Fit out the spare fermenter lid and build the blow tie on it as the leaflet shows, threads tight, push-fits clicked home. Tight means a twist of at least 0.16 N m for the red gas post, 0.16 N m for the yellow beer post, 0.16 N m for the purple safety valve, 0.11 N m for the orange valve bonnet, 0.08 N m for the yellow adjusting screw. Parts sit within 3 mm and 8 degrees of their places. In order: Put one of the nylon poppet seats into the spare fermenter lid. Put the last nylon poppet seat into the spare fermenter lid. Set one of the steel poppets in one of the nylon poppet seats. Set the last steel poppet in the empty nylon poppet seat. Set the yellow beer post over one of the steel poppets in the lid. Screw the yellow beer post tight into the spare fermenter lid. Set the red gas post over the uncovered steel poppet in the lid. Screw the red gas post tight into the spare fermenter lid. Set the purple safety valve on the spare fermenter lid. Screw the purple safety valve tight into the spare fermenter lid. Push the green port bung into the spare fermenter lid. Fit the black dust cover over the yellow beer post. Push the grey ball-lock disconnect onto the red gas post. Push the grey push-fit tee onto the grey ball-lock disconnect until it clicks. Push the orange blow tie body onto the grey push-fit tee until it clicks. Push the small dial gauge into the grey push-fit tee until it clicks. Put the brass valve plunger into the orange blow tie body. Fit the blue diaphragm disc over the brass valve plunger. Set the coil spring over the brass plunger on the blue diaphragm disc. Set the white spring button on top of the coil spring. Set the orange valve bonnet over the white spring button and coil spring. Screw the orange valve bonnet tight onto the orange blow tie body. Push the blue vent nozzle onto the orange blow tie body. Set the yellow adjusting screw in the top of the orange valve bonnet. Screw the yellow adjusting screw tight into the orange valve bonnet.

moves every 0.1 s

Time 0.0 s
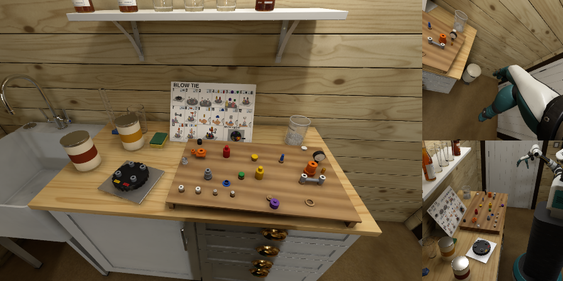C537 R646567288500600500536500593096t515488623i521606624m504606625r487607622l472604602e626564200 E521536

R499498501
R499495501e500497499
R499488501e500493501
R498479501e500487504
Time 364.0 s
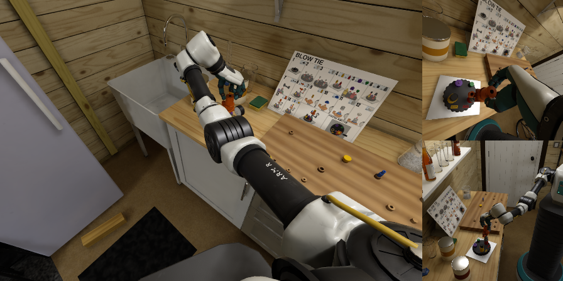C548 R521606403500600500597500524034t514521624i523570626m506570625r490543556l478541552e512582322 E479548

R500498498500460500500t501498500i500504500m500504500r500498506l500499503
R500498498500453499500r500499503l501498503
R500498498500448499500i500499500r500500502l501498503
R500498498500448500500r500500502l501499503
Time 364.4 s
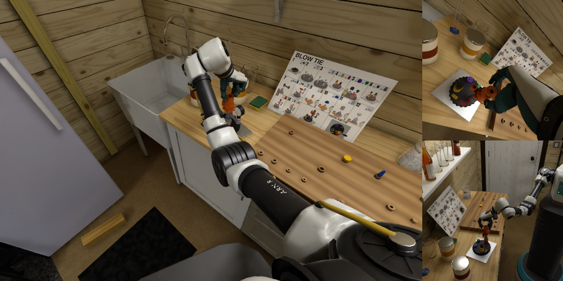C548 R521606403500600500564500577040t515519624i523574626m506574625r490540561l479539556e518597315 E479548

R500498499500448500500
R500498499500448500500r500500502l500500502
R499498499500447500500r500500502
R499498498500447500500r500500502
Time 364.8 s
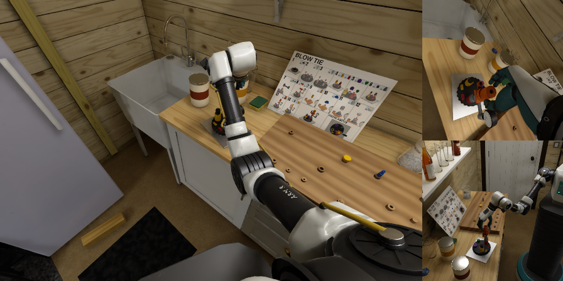C548 R521606403500600500495500600039t515519624i524574626m506574625r490540564l479538559e531603315 E479548

R499497498500448500500r500500502l500501501
R499497498500448500500
R500498499500449501500
R500498499499449501500t500505500i500494500m500495500
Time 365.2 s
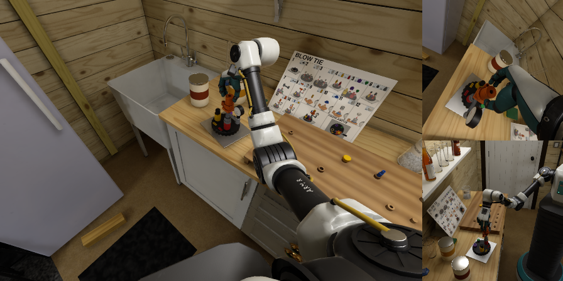C548 R521606403501600501429500570039t515519624i524574626m506574625r490540566l478539560e544597320 E479548

R500498499499451501500
R499497498500454501500t500505500i500493500m500495500
R499497498500469501500t500504500i500493500m500495500
R499497498500486500500t500504500i500493500m500495500
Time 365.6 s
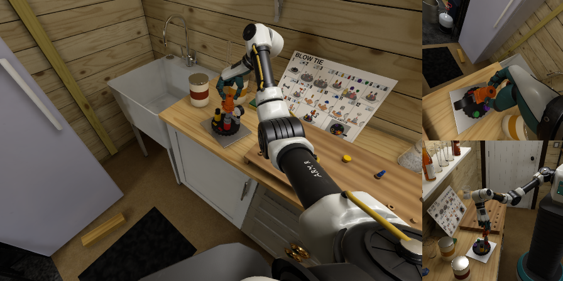C548 R521606403500600500401500517028t515524625i524566626m506568625r490540566l478539560e544583327 E479548

Rt500499500i500499499m500495500
Rm500495500
Rt500506499i499494499m500499499
Rt500513497i499490498m500497498r500500498l501500498
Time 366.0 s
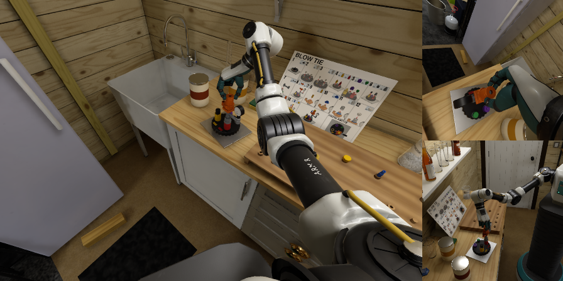C548 R521606403500600500401500514026t515524625i524565626m506565626r490540566l478539560e544582328 E479548

Rt501516497i499490498m500495498r500500497
R500498498500506500500m500494498r500500497l501500497
R500499498500522500500t501514497r500500497
R500499498500537500500i498490497r500500497l501500497
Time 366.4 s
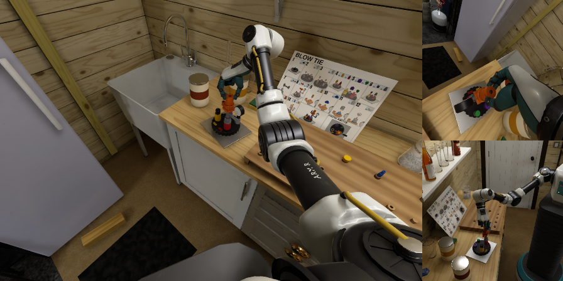C548 R521606403500600500406500534024t514526625i525564626m507565625r490540562l479539556e545586326 E479548

R500499498500546500500t503515496i498489497r500500497
R499499498501550500500t504516496m499493497r500500497l500500498
R499499498501551500500t504518495i498488496m499492496r500501497l500500498
R499499498500551500500l500500498
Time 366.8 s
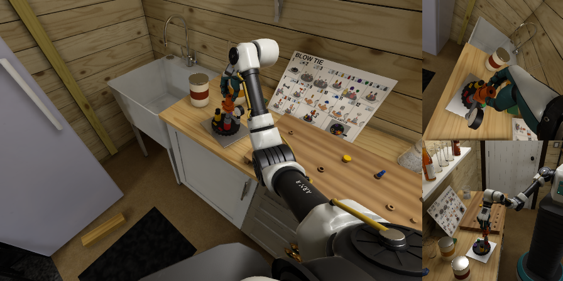C548 R521606403500600500450499587023t514526624i525564626m506564625r491541558l479540553e542600318 E479548

R499499499500551500500i497487496m500492497r500501498l500501498
R499499498500551499500t504518495r499501498
R499499498499550499500
R499499498499550499500
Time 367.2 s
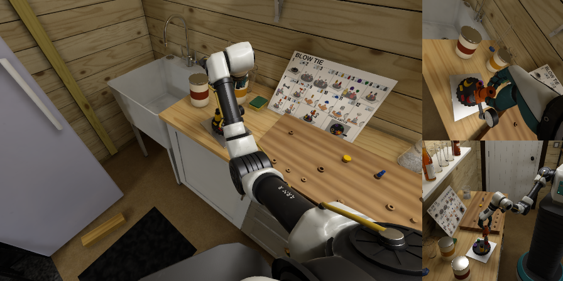C548 R521606403499600500520500598023t515526624i524564626m506564625r490542556l479540552e528603314 E479548

R498499498500551499500r500502499l500501499
R498499498500551499500
R498499498500551500500
R499499498499550500500
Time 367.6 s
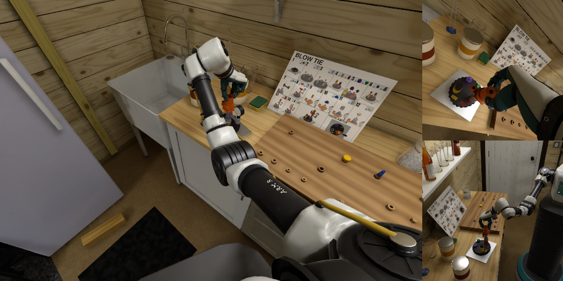C548 R521606403499600501580500560023t515526624i524564626m506564625r490543556l478541551e516595316 E479548

R498498499499545500500
R498498499500539500500
R499498498500532500500t503513497i499491497m500495498
R499498498500519500500t501504499i500497499m500498499
